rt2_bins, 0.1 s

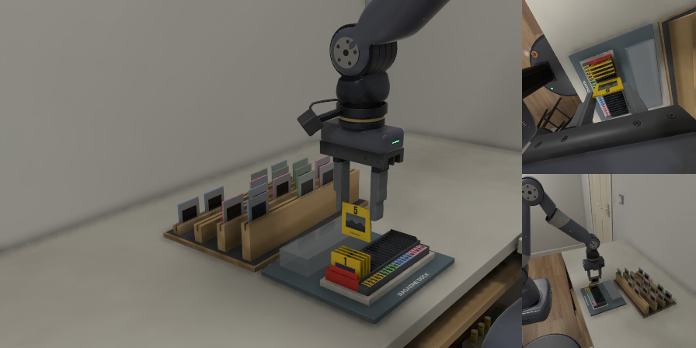R 431 47 128, 0 0 -100, 99 10 0, 49. Base. Camera -107 641 458, 75 -58 -33, -62 -78 -3

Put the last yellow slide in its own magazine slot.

0 127 128 127 128 128 128 147 128 128 128
